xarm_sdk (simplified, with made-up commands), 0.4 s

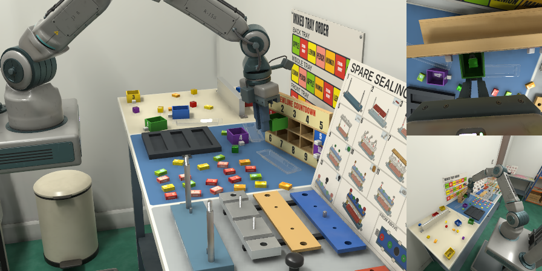R 635 -229 83, 12 3 -99, 27 -96 0, 13. Base. Camera 205 -1472 558, 20 91 -36, 97 -22 -3
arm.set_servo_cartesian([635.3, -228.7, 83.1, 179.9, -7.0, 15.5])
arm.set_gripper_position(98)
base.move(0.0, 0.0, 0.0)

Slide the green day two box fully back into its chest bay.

arm.set_servo_cartesian([649.6, -225.2, 82.1, 180.3, -7.2, 15.4])
arm.set_gripper_position(51)
